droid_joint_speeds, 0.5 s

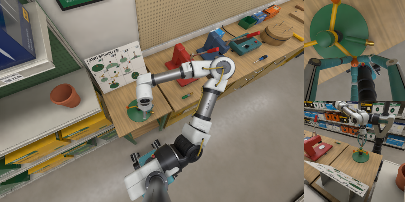R joints 140 47 -125 128 -67 73 40, 364 -132 102, 4 1 -100, -88 -48 -5, 12, tips 0 -11 199, 11 7 198, -11 7 199. Torso joints 303. Camera 92 -37 906, 37 -20 -91, -48 -88 0

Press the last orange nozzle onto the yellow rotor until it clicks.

[0.00, -0.01, 0.02, -0.07, 0.08, 0.07, -0.07, 1.00, 0.000, 0.000, 0.000, 0.004, 0.000, 0.001, -0.005, 0.001, 0.003, 0.000]
